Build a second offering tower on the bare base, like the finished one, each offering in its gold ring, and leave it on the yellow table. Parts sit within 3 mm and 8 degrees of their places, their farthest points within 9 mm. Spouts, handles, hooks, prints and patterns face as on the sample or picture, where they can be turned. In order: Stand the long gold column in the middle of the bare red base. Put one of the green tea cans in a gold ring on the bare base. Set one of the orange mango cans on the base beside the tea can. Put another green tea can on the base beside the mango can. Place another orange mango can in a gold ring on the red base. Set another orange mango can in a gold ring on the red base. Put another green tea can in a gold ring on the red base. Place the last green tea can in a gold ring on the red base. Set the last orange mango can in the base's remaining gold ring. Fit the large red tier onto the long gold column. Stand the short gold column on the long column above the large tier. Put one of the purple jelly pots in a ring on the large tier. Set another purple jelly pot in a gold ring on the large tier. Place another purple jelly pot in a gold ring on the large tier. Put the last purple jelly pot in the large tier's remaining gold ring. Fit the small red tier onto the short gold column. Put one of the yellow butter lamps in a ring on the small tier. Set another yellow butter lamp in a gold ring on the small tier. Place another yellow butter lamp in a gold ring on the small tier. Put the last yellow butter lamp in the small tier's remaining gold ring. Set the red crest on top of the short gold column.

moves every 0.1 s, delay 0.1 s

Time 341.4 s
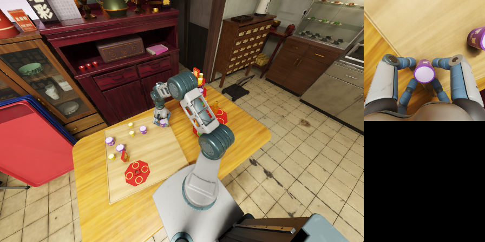C551 R464687398500600500439500579062t500459657i540500657m500540657r460500657e501576356

Rt500506499
Rt500506500i495500500m500495500r505500500
Rt500506500i494500500m500494500r506500500
Rt500505500r506500500
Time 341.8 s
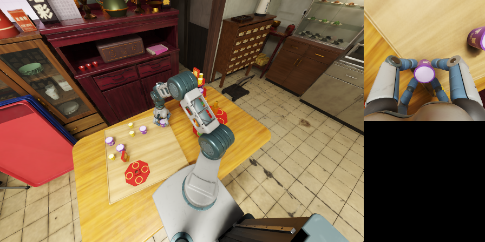C551 R464687398500600500439500579051t500465657i535500658m500536658r464500658e501576356

Rt500501499i499500499m500498499r502500499
Rt500504498i494500497m500493497r506500497
Rt500507497i489500496m500489496r511500496
Rt500509497i487500495m500486495r514500495
hold
Ri488500496
hold
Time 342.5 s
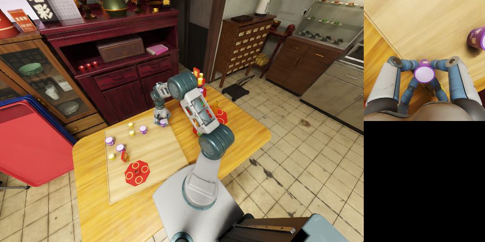C551 R464687398500600500439500579045t500469657i532500657m500533657r468500657e501576356

hold
R500495500
R501490499
R505481495
R510473491
R517465484500501500500e523477479
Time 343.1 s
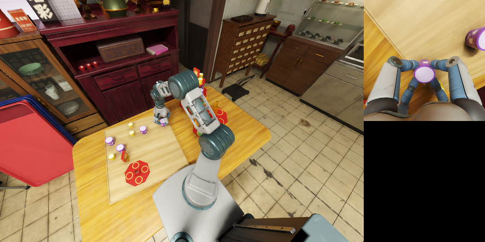C551 R465683397500600500439500579045t500469657i532500657m500533657r468500657e503574354

R524461478499502500500e532476473
R531461474499504500500e536473469
R535462473499506500500
R536465474499508500500
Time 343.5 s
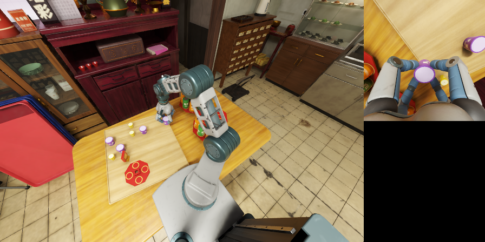C551 R475668389499600500441499581045t500469657i532500657m500533657r468500657e515563344

R539466475499510499500
R541468477500510499500
R543469478499510500500
R545469481499510500500
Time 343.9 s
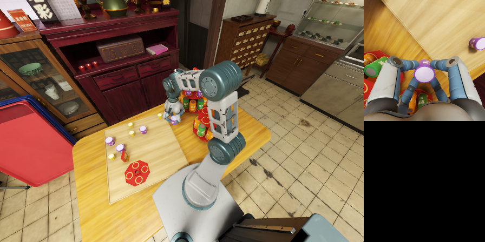C551 R491653379500600501452499588045t500469657i532500657m500533657r468500657e531554329

R546469484499511499500
R547470487499511499500
R548471490499510499500
R550472494499510500500
